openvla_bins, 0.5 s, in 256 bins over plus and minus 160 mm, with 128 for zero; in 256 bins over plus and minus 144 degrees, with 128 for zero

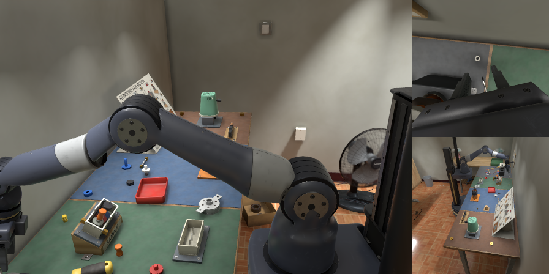R -479 290 817, -17 92 35, -23 -39 89, 50. Base. Camera 668, -5 -91 -40

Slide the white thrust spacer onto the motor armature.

109 164 140 127 123 127 117 128 128 128
